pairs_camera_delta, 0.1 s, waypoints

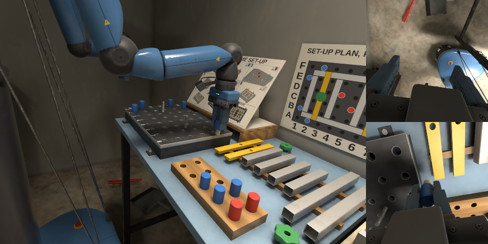R 123 10 677, -9 94 33, 50 33 -80, 24. L -366 -274 1231, -9 93 34, 55 33 -77, 94. Base. Camera 331, 9 -94 -34

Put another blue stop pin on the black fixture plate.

R: position x=+4 y=-11 z=+32 rotation rx=+0.5 ry=-0.4 rz=+0.2 grip=-11 | L: position x=+0 y=+0 z=+0 | base forward=+0 left=+0 turn_left=+0.0
